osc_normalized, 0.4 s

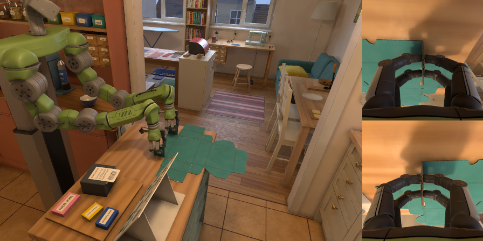R 625 -66 38, 18 -2 -98, 13 99 0, 0, tips 19 -7 129, 18 7 130, -18 7 130, -18 -8 131. L 656 158 37, 17 -3 -98, 13 99 0, 0, tips 18 8 129, 18 -7 130, -18 -7 130, -18 8 130. Base. Camera 883 -1008 808, -13 85 -51, 98 17 3

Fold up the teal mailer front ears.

[-0.259, -0.017, 0.002, 0.005, 0.005, 0.100, 1.00, 0.000, 0.000, 0.000, 0.000, 0.000, 0.000, 0.000, 0.000, 0.000, 0.000, 0.000, 0.000, -0.344, -0.010, 0.006, 0.003, -0.007, 0.099, 1.00, 0.000, 0.000, 0.000, 0.000, 0.000, 0.000, 0.000, 0.000, 0.000, 0.000, 0.000, 0.000, 0.000, 0.000, 0.000]
